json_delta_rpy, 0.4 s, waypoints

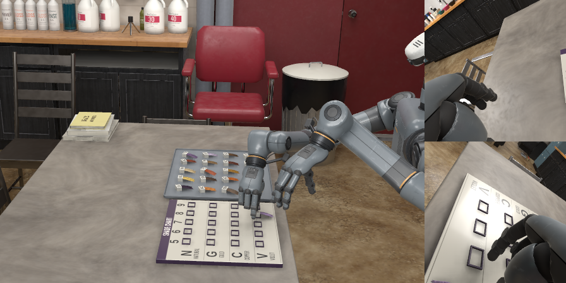R 559 163 808, 0 1 -100, 18 98 1, 22, tips 17 20 124, 26 73 125, 6 44 75, -13 40 66. L 432 442 1004, 0 0 -100, -71 -70 0, 96, tips 17 13 122, 29 -106 123, 6 -107 125, -18 -107 121. Base. Camera 423 1806 1633, 15 -93 -34, -98 -17 2

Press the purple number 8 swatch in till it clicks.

{"right": {"position": {"x": -2.6, "y": -11.8, "z": 31.0}, "rotation": {"roll": 1.6, "pitch": -0.1, "yaw": 0.1}, "grip": 0.21, "thumb": {"thumb_x": -0.4, "thumb_y": 1.1, "thumb_z": -1.3}, "index": {"index_x": -0.1, "index_y": -0.5, "index_z": 0.0}, "middle": {"middle_x": 0.0, "middle_y": 0.3, "middle_z": -0.9}, "ring": {"ring_x": 0.0, "ring_y": 0.0, "ring_z": 0.1}}, "left": {"position": {"x": 1.6, "y": 0.6, "z": -0.5}, "rotation": {"roll": 0.0, "pitch": 0.1, "yaw": 0.0}}, "base": {"forward": 0.2, "left": 0.0, "turn_left": 0.0}}
